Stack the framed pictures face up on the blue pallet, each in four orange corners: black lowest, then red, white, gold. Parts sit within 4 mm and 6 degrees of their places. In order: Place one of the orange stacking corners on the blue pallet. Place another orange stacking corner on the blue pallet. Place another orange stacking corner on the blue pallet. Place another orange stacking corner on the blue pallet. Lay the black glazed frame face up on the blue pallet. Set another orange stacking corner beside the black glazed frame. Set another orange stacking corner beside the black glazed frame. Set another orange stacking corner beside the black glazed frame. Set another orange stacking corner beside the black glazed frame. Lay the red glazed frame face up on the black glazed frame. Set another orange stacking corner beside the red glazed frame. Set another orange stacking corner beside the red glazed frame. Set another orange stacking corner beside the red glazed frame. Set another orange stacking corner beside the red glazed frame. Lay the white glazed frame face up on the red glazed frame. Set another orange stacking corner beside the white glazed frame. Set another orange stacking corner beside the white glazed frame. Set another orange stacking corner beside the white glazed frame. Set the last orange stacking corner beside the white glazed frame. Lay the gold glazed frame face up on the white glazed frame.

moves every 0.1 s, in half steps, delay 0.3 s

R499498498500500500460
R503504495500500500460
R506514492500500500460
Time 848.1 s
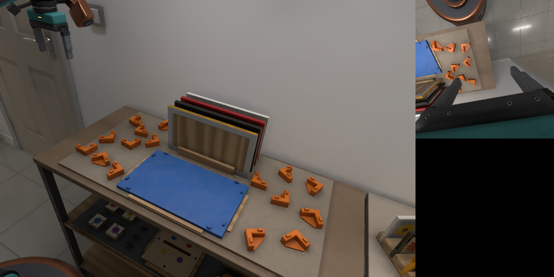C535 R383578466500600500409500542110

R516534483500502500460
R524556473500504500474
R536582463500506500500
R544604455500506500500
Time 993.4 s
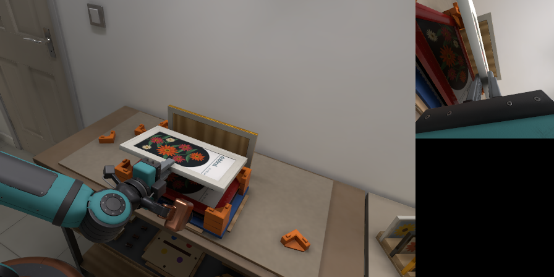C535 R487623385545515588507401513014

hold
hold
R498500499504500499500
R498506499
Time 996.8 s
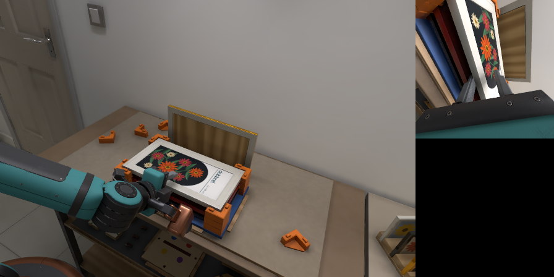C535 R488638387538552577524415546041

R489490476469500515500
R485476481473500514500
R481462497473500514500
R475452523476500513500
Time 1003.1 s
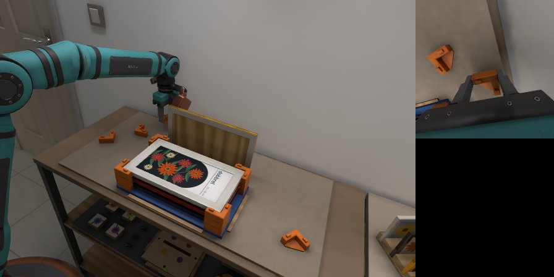C535 R472643489499600500552500585053

R532366442499494498500
R517368433500494500500
R502374425500494500500
R485386413500494500500
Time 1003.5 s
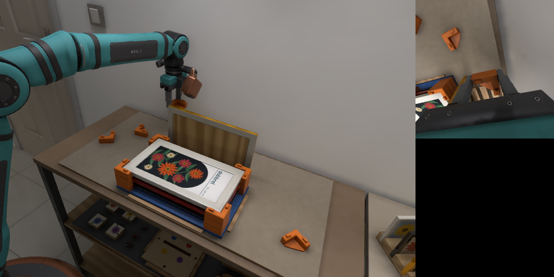C535 R480621481500600500549500587053

R467404401
R450436393
R439470390
R434514396
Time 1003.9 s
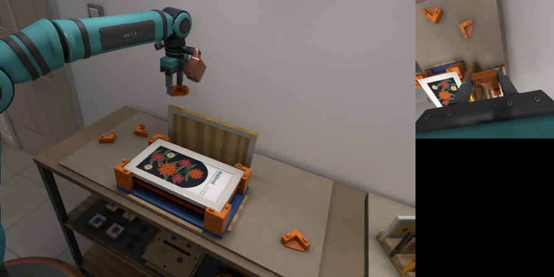C535 R479602468500600500546500589053

R438552403
R453588418
R470612434
R485620452
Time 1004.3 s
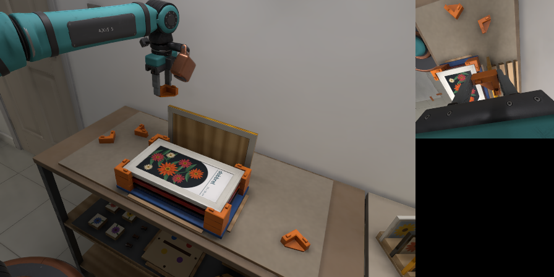C535 R469602451500600500546500589053

R495618466
R501596479
R501574487
R500546494
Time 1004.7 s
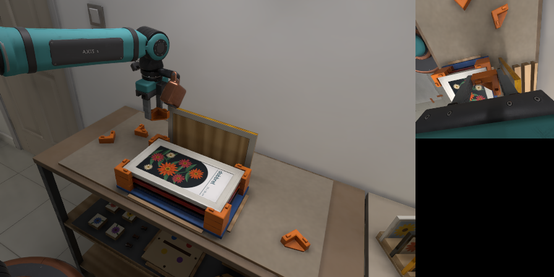C535 R466620442500600500546500589053

R499526496
hold
hold
hold
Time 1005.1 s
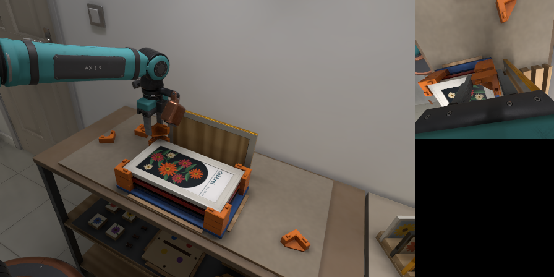C535 R466630440500600500546500589053

R498498499
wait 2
R498502499
R498506499
R498512499
R498516499
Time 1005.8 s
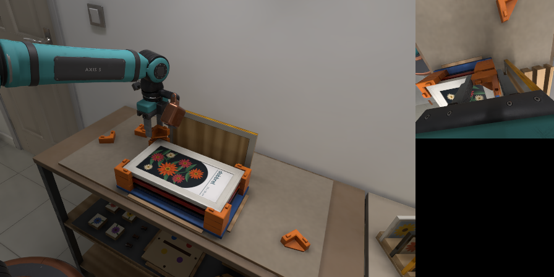C535 R466631440500600500546500589053

R498516499
R498512499
hold
hold
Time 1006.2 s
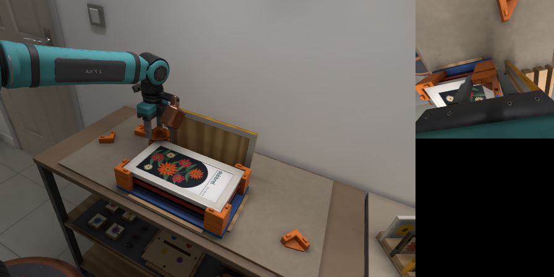C535 R466634440500600500546500589053

hold
R499498498500500500515
hold
hold
hold
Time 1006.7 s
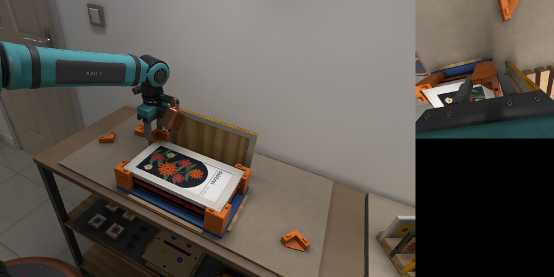C535 R466635440500600500546500589053

R498496499
R498484499
R496470501
R489444505
R475426513
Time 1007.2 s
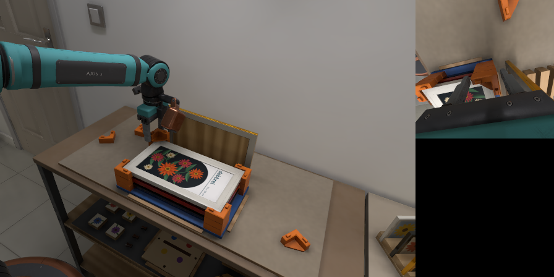C535 R466635440500600500546500589068

R449428535
R425446558
R408480581
R406508596500498500506
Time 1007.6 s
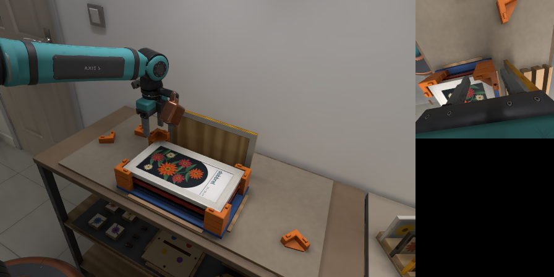C535 R465629441500600500546500589068

R415536606500496500500
R430558610501492502500
R451580609502486501500
R471594601502480501500
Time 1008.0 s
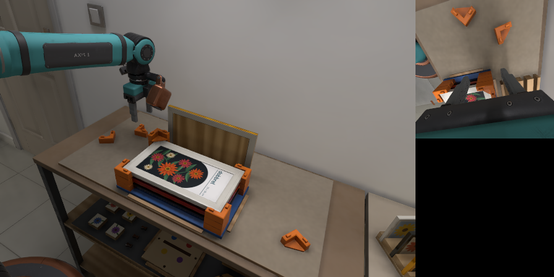C535 R451623454500600499545500589074

R488598584502478499500
R497592565500480500500
R500570539
R501546520
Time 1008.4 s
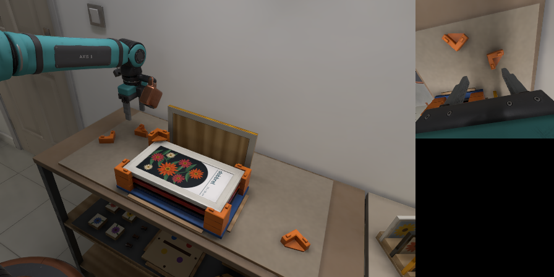C535 R443634470500600500540500592074

hold
hold
hold
hold
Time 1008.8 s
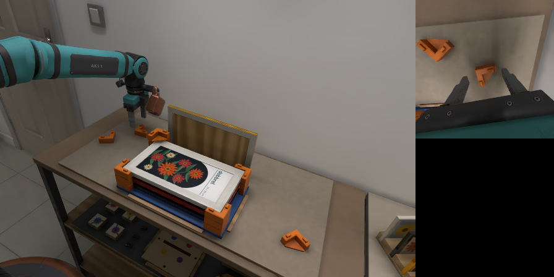C535 R443648479500600499531501595074

hold
hold
R501498498
hold
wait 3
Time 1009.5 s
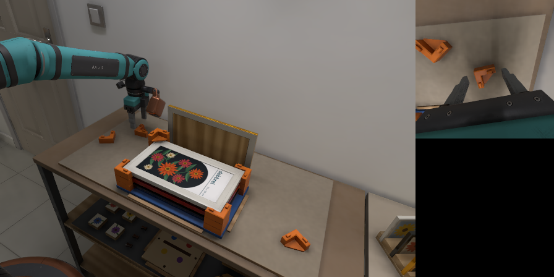C535 R443648479500600500531500595074

R498508499
R499520498
R499536498
R499546498
R499542498
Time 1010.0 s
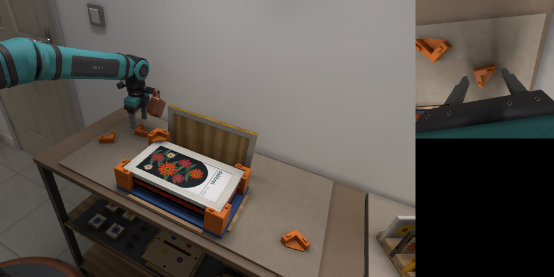C535 R443649479500600500531500595074

R499530498
R499514498
hold
hold
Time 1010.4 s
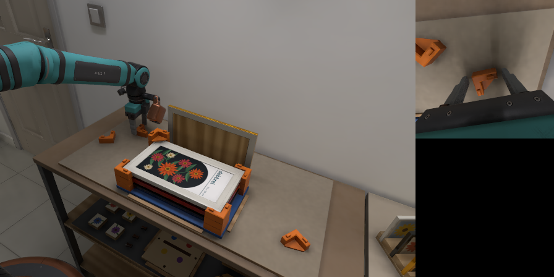C535 R443656479500600499531500595074

R498498499500500500460
R498498499500500500460
R498498499500500500460
R499498498502500499490
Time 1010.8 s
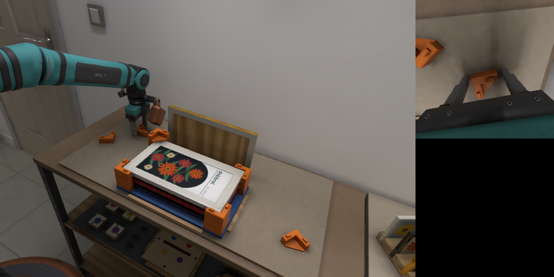C535 R443657479500600500531500595063

R499498498502500499490
R499498498500500500490
hold
hold
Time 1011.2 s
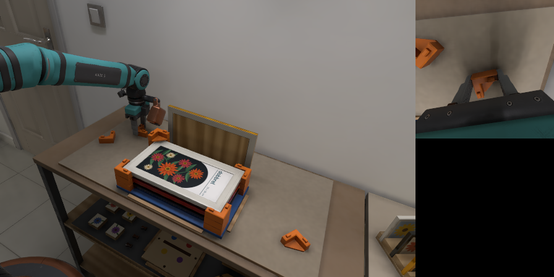C535 R443657479500600500531500595053

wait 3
R498488499
R496476495
R491450484
R487428468
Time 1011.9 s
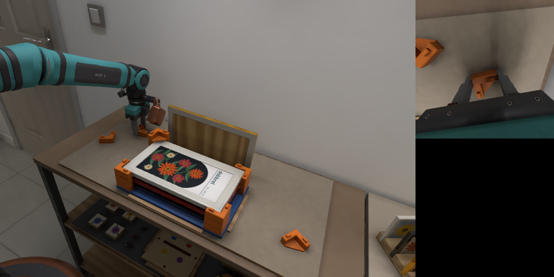C535 R443657479500600500531500595053

R481406447
R476394428
R477392409500502500500
R480398396500504500500
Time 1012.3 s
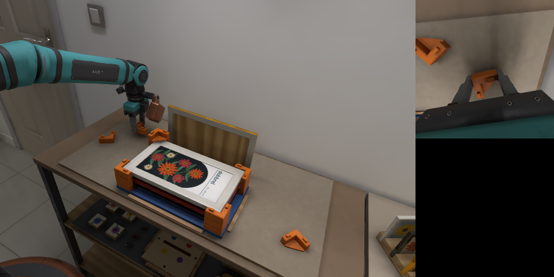C535 R442650476500600500531500595053

R488410381500506500500
R494424373500508500500
R501438365500508500500
R508450361498508501500
